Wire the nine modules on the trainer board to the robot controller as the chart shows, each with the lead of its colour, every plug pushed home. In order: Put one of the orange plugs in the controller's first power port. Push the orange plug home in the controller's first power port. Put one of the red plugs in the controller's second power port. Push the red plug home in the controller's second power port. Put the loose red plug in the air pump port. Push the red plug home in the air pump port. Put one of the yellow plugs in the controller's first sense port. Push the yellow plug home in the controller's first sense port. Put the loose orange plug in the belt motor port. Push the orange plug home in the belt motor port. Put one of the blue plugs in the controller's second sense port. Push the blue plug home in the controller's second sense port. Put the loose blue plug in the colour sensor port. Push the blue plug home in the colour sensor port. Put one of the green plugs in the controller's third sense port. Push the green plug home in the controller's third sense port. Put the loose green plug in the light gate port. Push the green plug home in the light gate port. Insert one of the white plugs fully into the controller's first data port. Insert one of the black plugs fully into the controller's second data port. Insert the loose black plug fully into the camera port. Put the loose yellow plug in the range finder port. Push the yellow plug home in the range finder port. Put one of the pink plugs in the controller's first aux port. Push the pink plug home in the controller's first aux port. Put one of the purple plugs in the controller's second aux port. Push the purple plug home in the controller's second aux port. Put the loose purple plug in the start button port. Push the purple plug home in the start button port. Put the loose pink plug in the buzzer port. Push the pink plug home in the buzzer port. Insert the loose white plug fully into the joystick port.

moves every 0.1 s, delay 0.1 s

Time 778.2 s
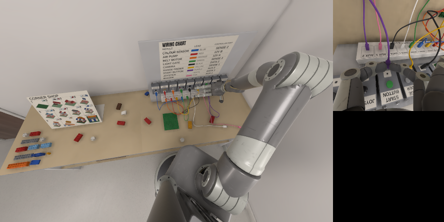C562 R583686396467582547406477474005t500484658i530627655m500512661r470626655e583554304 E533562

R498494507
R499496506
R500499503
hold
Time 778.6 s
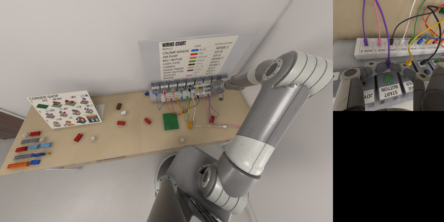C562 R582683398466582547407477473005t500484658i530627655m500512661r470626655e581554304 E533562

hold
hold
hold
hold
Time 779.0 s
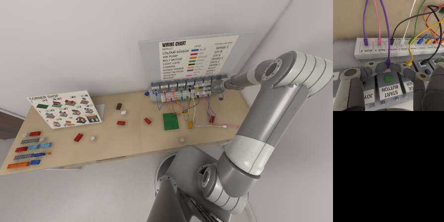C562 R582684399466582547407477473005t500484658i530627655m500512661r470626655e581554305 E533562

hold
hold
hold
hold
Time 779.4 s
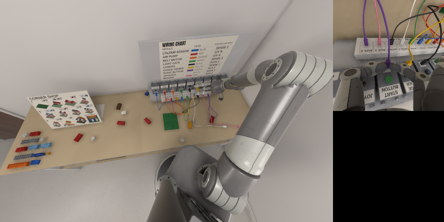C562 R582684399466582547407477473005t500484658i530627655m500512661r470626655e581554304 E533562

hold
hold
hold
R500499501496502499500
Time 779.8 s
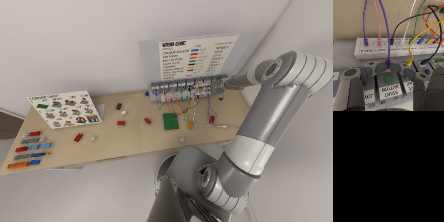C562 R582683399466582547407477473005t500484658i530627655m500512661r470626655e581554304 E533562

R500499501493503498500
R498499502495502498500
hold
hold
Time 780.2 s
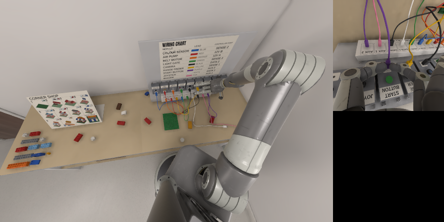C562 R583683399469585542405477477005t500484658i530627655m500512661r470626655e577553306 E533562

hold
hold
hold
hold
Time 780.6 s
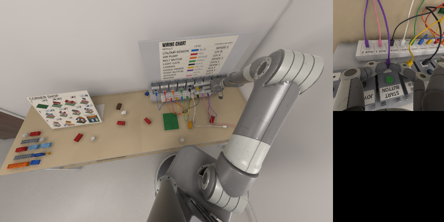C562 R582683399469585542405477477005t500484658i530627655m500512661r470626655e576553306 E533562

R500500501
hold
R500500501
R500500502
hold
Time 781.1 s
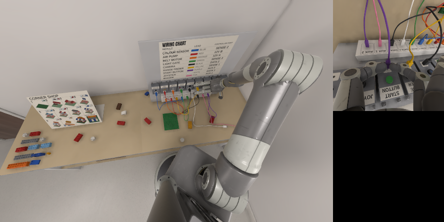C562 R582683399469585542405477477005t500484658i530627655m500512661r470626655e576554307 E533562

R499499502
hold
R499500502
R499500503
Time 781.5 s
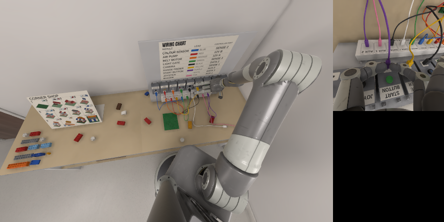C562 R582683400469586542405477478005t500484658i530627655m500512661r470626655e576554307 E533562

hold
hold
R500499502499500500500
R500499501497499500500
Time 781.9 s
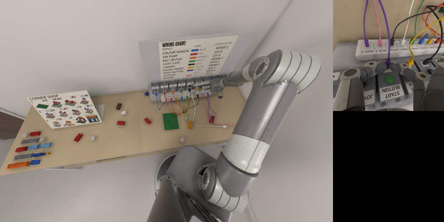C562 R582684400469586542405477477005t500484658i530627655m500512661r470626655e576554307 E533562

hold
R499501501
hold
R500500502
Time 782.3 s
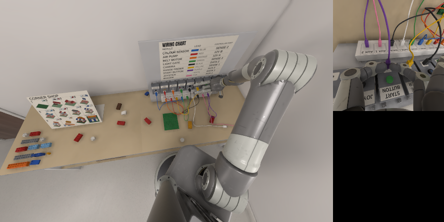C562 R582683400469587539405477477005t500484658i530627655m500512661r470626655e575555308 E533562

R499500502
hold
hold
R499500503
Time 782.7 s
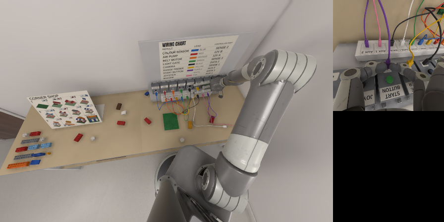C562 R582683400469587539405477477005t500484658i530627655m500512661r470626655e575555308 E533562

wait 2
R499500503499500503500
R500500503498499507500
R501500503497499509500
R501500502497500509500
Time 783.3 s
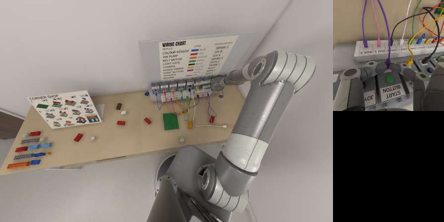C562 R582683400465586538407472477005t500484658i530627655m500512661r470626655e577556309 E533562

R500500502499500503500
R499500501500500497500
R500499501500500499500
R500500501500499504500
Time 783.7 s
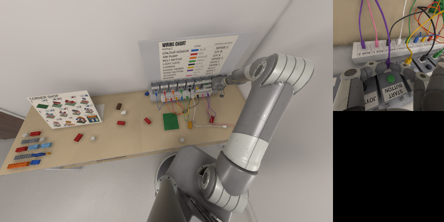C562 R582683401461585536408467478005t500484658i530627655m500512661r470626655e578558310 E533562

R501501501500499505500
R501500501
hold
hold
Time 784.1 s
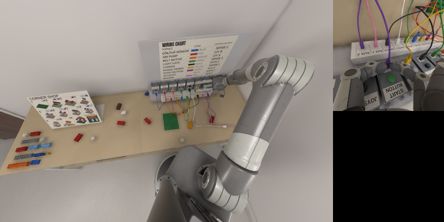C562 R582683401456583535410462477005t500484658i530627655m500513661r470626655e581560310 E533562

hold
hold
hold
R500500500t500507496m500489494
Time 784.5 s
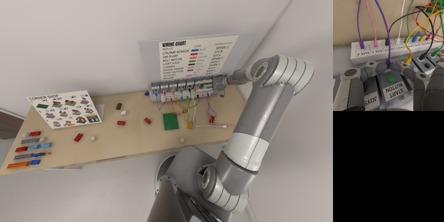C562 R582683401456583535410462477005t500484658i530627655m500513661r470626655e581560310 E533562

R500500499t500503499m500495498
Rt500499500m500501500
R501500498t500498500m500502500
R501500495506502499500t500496500m500504500
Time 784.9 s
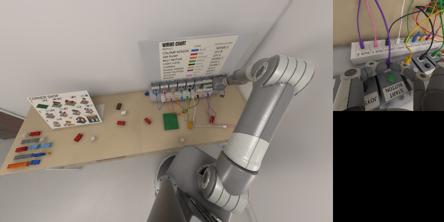C562 R582683401456583535410462477006t500484658i530627655m500513662r470626655e581560310 E533562

R500501493511504499500t500492500m500508500
R500501492513504497500t500495500i500499501m500507499r500499501e520489479
R500502494513504496500m500504499e524492479
R500502495512504496500i500498501e523495481
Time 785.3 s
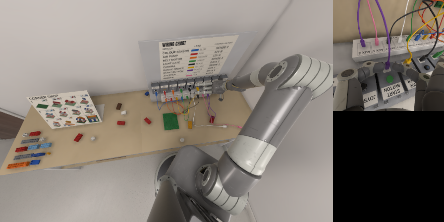C562 R582683399461577550408469476019t500478658i530626655m500520661r470625656e586556304 E533562

R499502495511503495500i500499501e522498483
R499503495511502495500e518500487
R499503496511501495500e511501493
R499503496510501496500e506502497
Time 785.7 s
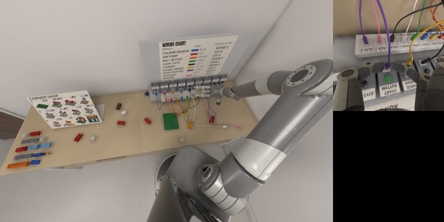C562 R582685397469570564405480476020t500477658i530626656m500521661r470625656e595555297 E533562

R499503497510501495500e502502500
R500503498510501494500
R500504499508501495500
R500503499505501497500
